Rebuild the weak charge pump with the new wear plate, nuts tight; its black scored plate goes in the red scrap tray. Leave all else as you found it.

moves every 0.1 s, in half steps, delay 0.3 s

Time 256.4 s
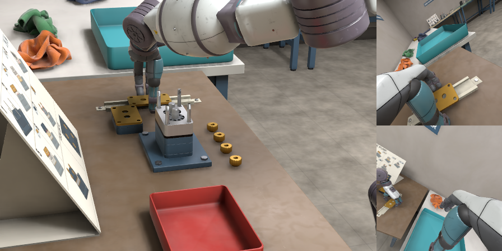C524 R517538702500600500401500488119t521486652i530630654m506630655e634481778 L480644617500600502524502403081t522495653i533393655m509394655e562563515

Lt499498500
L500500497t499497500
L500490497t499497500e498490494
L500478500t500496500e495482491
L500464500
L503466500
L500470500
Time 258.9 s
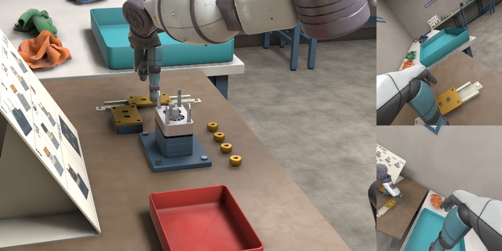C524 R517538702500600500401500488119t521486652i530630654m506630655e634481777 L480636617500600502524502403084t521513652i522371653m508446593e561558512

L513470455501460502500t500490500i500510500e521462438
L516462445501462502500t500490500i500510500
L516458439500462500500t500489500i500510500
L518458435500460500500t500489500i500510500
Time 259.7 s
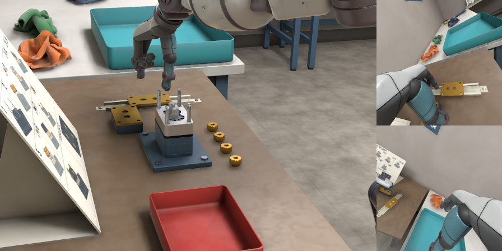C524 R517539702500600499401500488119t521486652i530630654m506630655e634481778 L485624599498600502570503429042t521484653i521396655m508446593e570547491

L516460432499460498500t500491500i501511500
L519464430499460498500t500491500i501511500
L519472427499460498500t500497500i500507500
L520480424499462498500t500497500i500505500
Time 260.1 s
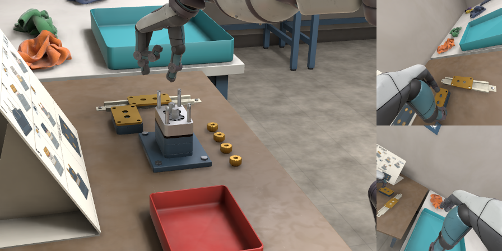C524 R517538702500600499401500488119t521486652i530630654m506630655e634482778 L488614583498600502589503454023t521472653i522410655m508446593e580544477

L520488424497462500500t501498499i501505499e539494465
L520498424497460500500t501488497i502514496m500500497e537494469
L517502431500460500500t500498500i500501500m500499500e530500477
L514506443500460500500t500497499i500503499m500499500e522506486
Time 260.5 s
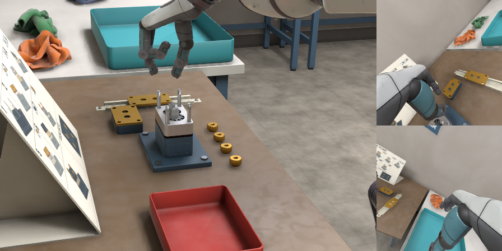C524 R517538702500600500401500488119t521486652i530630654m506630655e634482778 L492609567498600501598502481013t521466653i523419655m508446593e589543468

L509512460497462500500t501491498i501508498m500500497
L505514481497464500500t500503501i500496501m500500501
L502516496499472498500i499492502
L500510503499484498500t499507502
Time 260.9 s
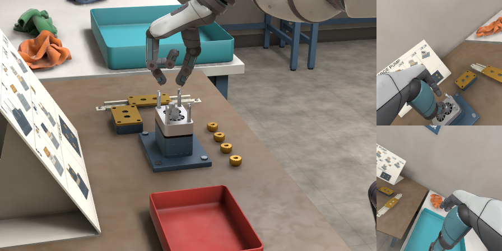C524 R517538702500600500401500488119t521486652i530630654m506630655e634481778 L495610555497600501599503510002t522459651i524427653m508445591e594544465

L498504501
hold
hold
hold
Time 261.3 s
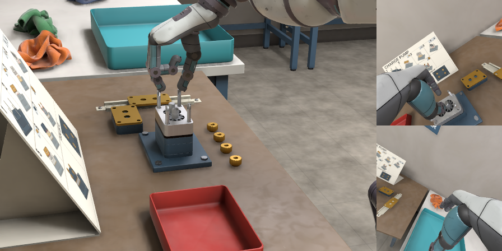C524 R517539702500600500401500488119t521486652i530630654m506630655e634481778 L495612554498600500597502523011t521464653i523420655m508445593e592547467

hold
L500510500500498500500
L500522500
L500534500
L500536500t500497500i500501500
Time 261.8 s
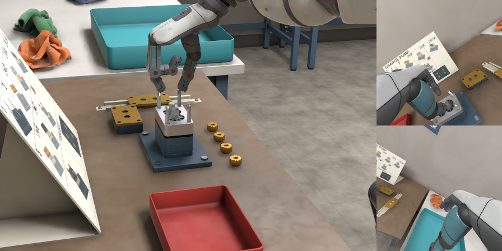C524 R517538702500600500401500488119t521486652i530630654m506630655e634481777 L496612554498600500597502523011t521464653i523420655m508445593e592547467

L502534499t500494500i500504500e500508503
L502530499t500494500
L499520498t500495500i500505500
L500512500t500495500i501505500
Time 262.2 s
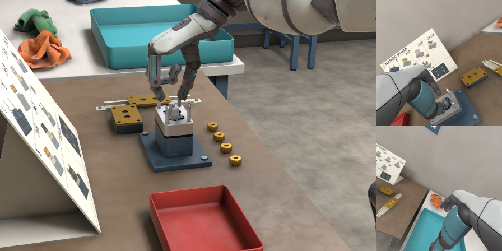C524 R517538702500600500401500488119t521486652i530630654m506630655e634481778 L496619554498600500597502524009t521463653i523420655m508445593e593550468

L500504500t500501500i501505500
Li501505500
Lt500495499i500503499
Lt501488497i501506498m500500497
